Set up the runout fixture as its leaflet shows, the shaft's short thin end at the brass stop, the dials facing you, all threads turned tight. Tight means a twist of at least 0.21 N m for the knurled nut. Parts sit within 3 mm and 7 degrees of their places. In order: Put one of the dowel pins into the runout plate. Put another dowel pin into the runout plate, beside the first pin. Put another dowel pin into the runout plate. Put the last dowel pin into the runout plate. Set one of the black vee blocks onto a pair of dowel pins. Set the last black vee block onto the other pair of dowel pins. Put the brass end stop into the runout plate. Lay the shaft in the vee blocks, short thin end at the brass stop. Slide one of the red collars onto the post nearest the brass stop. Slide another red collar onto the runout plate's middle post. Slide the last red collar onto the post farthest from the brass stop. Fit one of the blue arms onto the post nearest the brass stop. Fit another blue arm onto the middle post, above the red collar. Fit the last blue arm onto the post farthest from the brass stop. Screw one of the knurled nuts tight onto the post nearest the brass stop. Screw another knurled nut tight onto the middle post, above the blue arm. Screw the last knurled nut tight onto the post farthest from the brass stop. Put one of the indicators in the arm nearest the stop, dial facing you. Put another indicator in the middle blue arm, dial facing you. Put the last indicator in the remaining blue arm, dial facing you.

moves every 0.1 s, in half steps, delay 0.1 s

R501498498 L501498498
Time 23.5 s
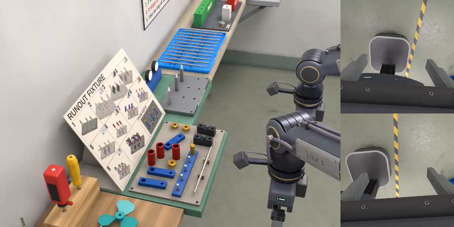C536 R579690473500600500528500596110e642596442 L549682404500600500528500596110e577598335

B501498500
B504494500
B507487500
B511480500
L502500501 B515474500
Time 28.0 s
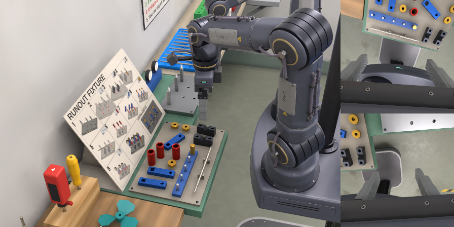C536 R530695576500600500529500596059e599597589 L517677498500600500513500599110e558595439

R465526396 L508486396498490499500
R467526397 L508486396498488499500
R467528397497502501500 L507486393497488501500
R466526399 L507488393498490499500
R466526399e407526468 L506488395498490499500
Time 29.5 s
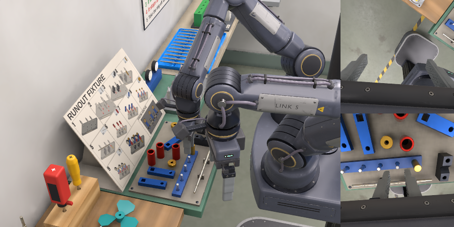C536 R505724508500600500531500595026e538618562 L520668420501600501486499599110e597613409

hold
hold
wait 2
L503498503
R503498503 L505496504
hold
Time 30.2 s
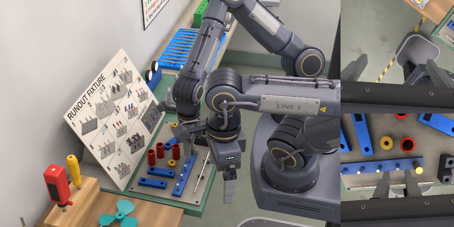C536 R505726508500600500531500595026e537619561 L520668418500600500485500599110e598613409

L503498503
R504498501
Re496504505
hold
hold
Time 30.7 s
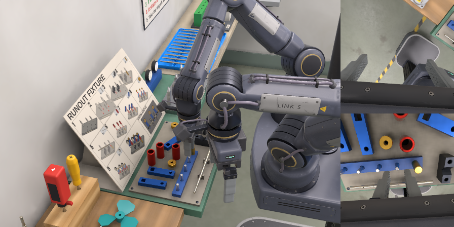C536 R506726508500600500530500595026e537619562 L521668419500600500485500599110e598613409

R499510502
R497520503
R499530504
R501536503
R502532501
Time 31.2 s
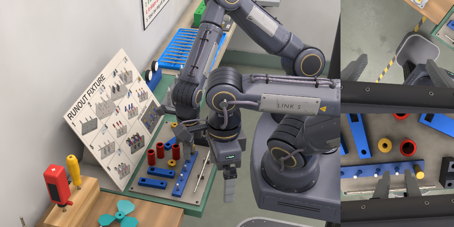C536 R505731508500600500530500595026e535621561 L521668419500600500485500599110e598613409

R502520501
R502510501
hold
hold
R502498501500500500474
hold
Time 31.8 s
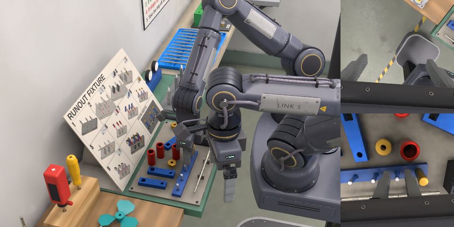C536 R505735508500600500531500595026e533624560 L521668419500600500485500599110e598613409

hold
hold
hold
hold
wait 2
R502486501
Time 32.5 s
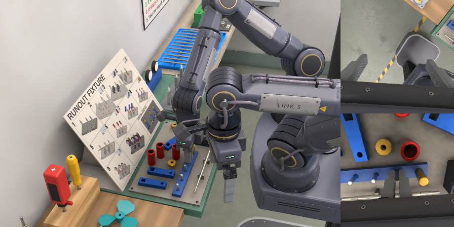C536 R505735508500600500531500595007e533624560 L521668419500600500485500599110e598613409

R501468503
R503444510
R504428519
R502432544
R502446572e538472562
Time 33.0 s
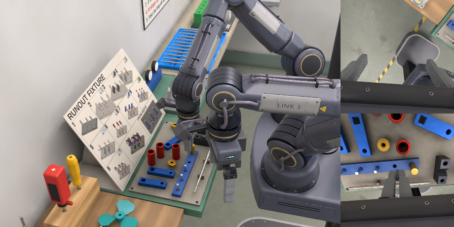C536 R505722511500600500530500595007e538618563 L521668419500600500485500599110e598613409

R503472591e535482569
R503492602e534488567
R504504607e534492562
R503508608e534494561 L502498501
R503508613e537496559
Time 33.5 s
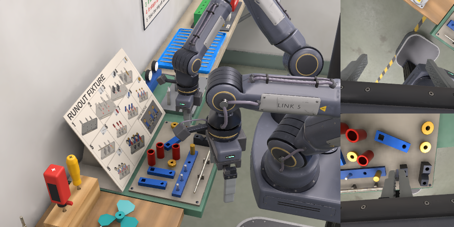C536 R506718537500600500530500595007e548613581 L521668419500600500485500599110e598613409

R502506610e537498553
R502506610e537500549
R503508613e538502547
R502508610e535504543
R502506610e533506541
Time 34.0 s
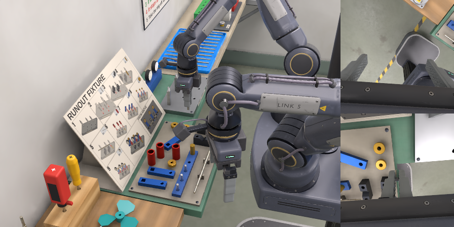C536 R506721567500600500530500595007e559613595 L521668419500600500485500599110e598613409

R501506612e532508538
R503508613e529512537
R502508610
R503506608
R503506604
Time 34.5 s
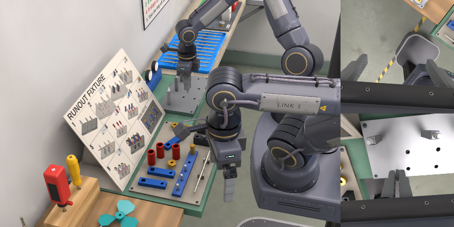C536 R507723597500600499530500595007e567615606 L521668419500600500485500599110e598613409

R502508600
R502512582
R503514559
R501520537
R501524515
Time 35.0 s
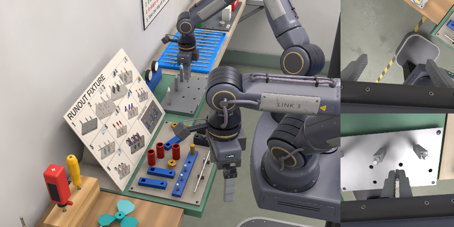C536 R508726618500600500530500595007e570620613 L521668419500600500485500599110e598613409

R501516503
hold
R503498499
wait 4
R501498498
hold
hold
hold
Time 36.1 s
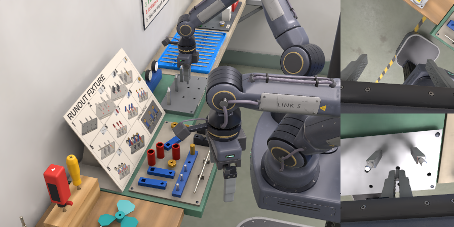C536 R508729620500600500531500595007e569622614 L521668419500600500485500599110e598613409

R504510500
R504520500
R504524500
R504522500e494514510
R504520500e495514509
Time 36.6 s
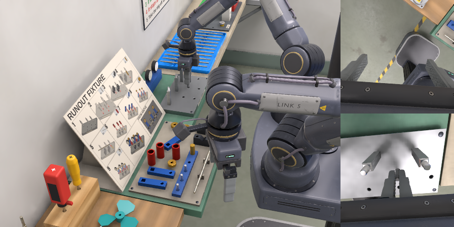C536 R508733620500600500530500595007e568623615 L521668419500600500485500599110e598613409

R503520499e493512506
Re495508502
R503502499
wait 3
R503500499500500500512
hold
hold
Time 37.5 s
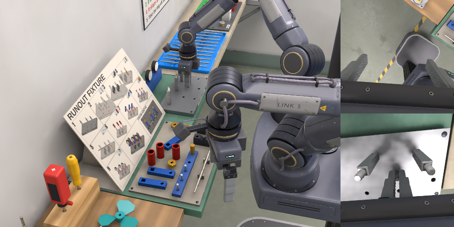C536 R508736620500600500531500595007e567626616 L521668419500600500485500599110e598613409

hold
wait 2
R500496500
R500486500
R501470498
R502448488
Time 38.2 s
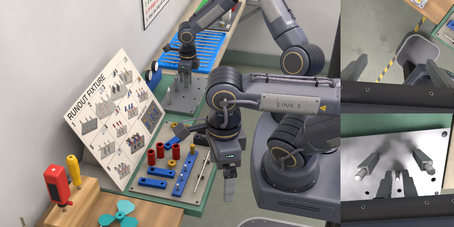C536 R508735620500600500531500595019e567625616 L520668419500600500485500599110e598613409

R501432475
R500436451
R499452425500500500508
R498474407
R497490398
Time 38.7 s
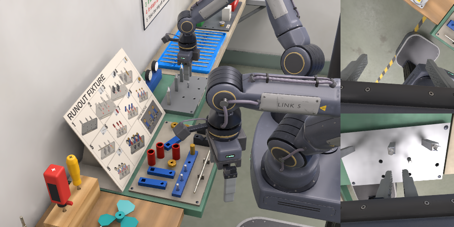C536 R508721609500600500530500595019e571616609 L521668419500600500485500599110e598613409

R498500394e475494477
R498502394
R499502392
R499502392
R499500392
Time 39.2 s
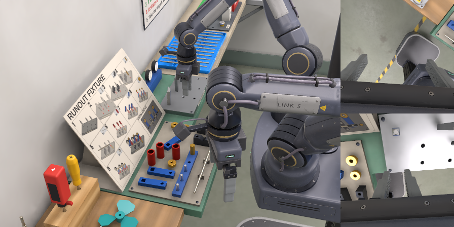C536 R506720581500600500531500595027e564613601 L521668419500600500485500599110e598613409

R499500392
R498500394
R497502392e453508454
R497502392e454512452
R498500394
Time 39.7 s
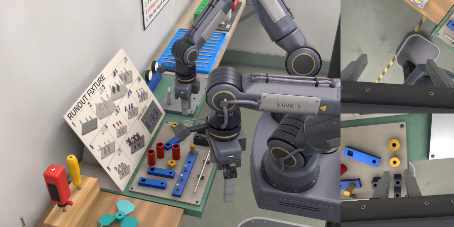C536 R505721552500600501531499595027e553613589 L521668419500600500485500599110e598613409

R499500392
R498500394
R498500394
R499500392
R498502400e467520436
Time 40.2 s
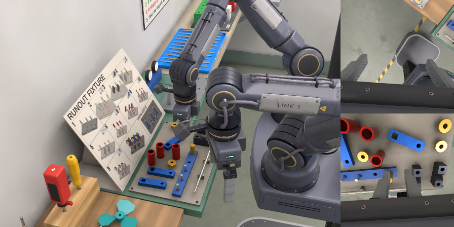C536 R503721522500600500531500595027e542616572 L520668419500600500485500599110e598613409

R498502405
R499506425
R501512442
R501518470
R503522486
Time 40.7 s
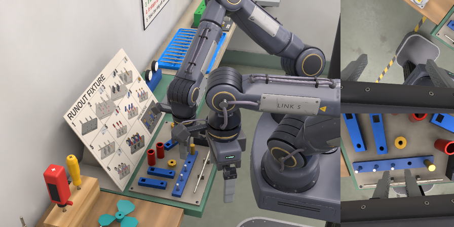C536 R502723500500600501531499595027e535621556 L520668419500600500485500599110e598613409

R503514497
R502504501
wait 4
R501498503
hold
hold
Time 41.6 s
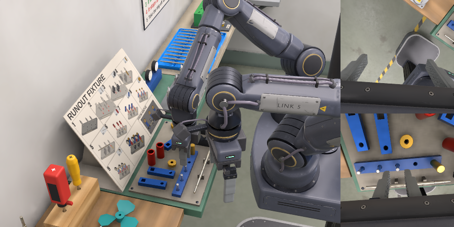C536 R502726498500600500530500595027e533623554 L520668419500600500485500599110e598613409

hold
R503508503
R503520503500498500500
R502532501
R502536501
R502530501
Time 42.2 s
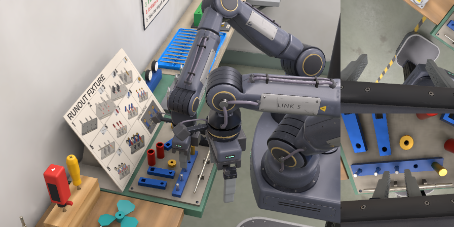C536 R502730498500600500530500595027e532625553 L520668419500600500485500599110e598613409

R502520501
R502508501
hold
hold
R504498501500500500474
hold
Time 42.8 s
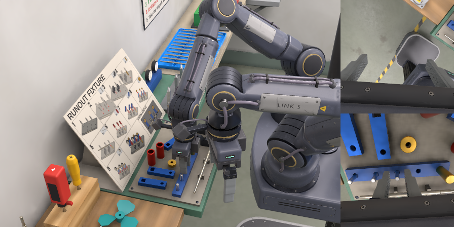C536 R502735498500600500530500595027e530627552 L520668419500600500485500599110e598613409

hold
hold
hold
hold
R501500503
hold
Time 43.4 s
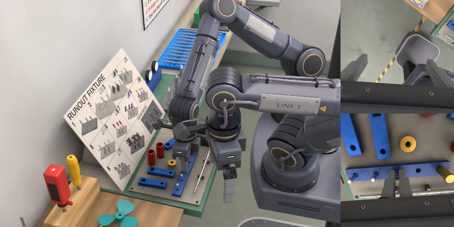C536 R502735498500600500530500595007e530627552 L520668419500600500485500599110e598613409

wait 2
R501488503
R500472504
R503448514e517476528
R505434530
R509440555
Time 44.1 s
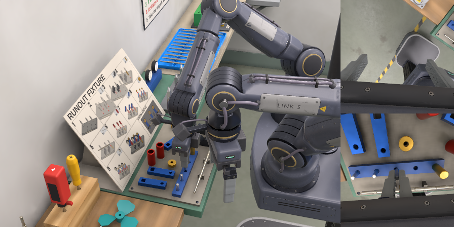C536 R502729499500600500530500595007e532624555 L520668419500600500485500599110e598613409

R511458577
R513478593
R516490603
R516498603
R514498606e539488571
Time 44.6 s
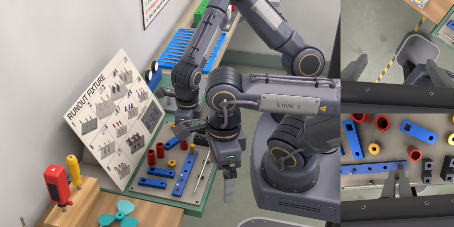C536 R505720520500600500530500595007e542615572 L520668419500600500485500599110e598613409

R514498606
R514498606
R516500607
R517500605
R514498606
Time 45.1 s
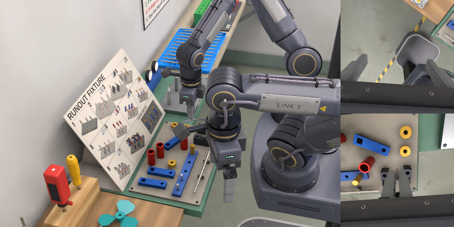C536 R509720549500600500530500596007e555612589 L520668419500600500485500599110e598613409

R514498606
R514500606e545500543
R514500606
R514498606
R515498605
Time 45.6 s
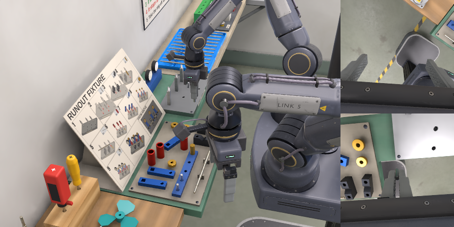C536 R513720578500600500530500596007e568610600 L521668419500600500485500599110e598613409

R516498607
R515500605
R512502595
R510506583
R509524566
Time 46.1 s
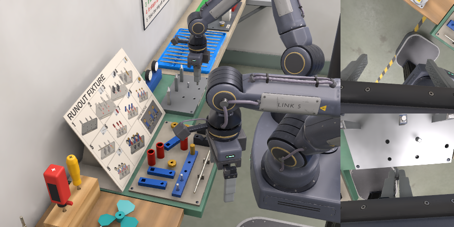C536 R517720605500600500530500596007e577611607 L521668419500600500485500599110e598613409

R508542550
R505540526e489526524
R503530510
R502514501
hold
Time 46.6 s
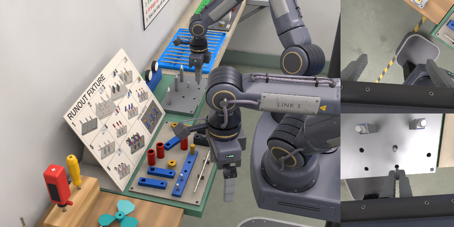C536 R519728617500600500530500596007e576617612 L521668419500600500485500599110e598613409

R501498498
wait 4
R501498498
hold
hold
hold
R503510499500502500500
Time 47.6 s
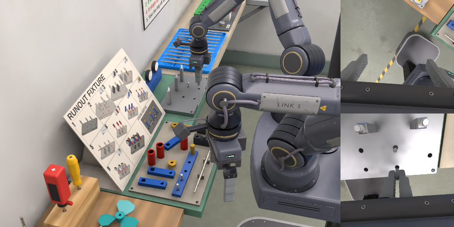C536 R519729616500600500530500595007e576617612 L521668419500600500485500599110e598613409

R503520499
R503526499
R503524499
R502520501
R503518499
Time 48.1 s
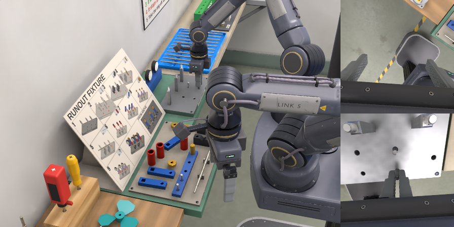C536 R519734616500600500530500595007e573619614 L521668419500600500485500599110e598613409

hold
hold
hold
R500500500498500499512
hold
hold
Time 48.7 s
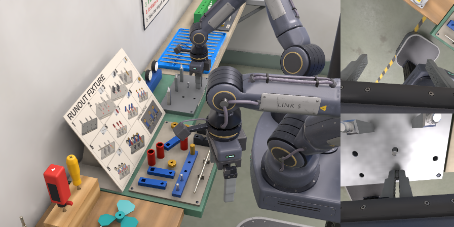C536 R519736616501600500531500595007e572620614 L521668419500600500485500599110e598613409

hold
hold
hold
R503496499
R503486499
R501470498
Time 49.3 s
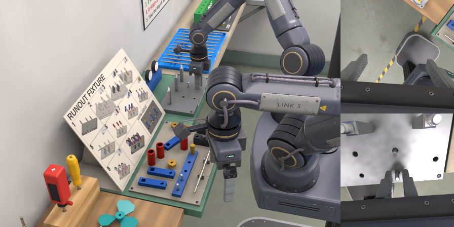C536 R519736616501600500531500595019e572620614 L521668419500600500485500599110e598613409

R499444487
R497428469
R495438442
R490458417500500500508
R487478401
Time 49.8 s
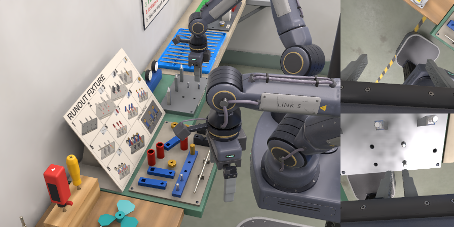C536 R518722609500600500531500595019e577613608 L521668419500600500485500599110e598613409

R486494394
R485502389e461500478
R485502389e457504477
R485500389e453504471
R486500387e449504465
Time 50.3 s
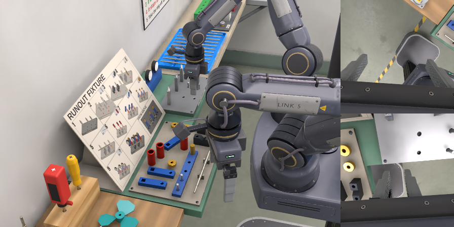C536 R513720581500600500531500595027e569611601 L521668419500600500485500599110e598613409

R486500387
R485502389
R486502387
R485500389
R485500389
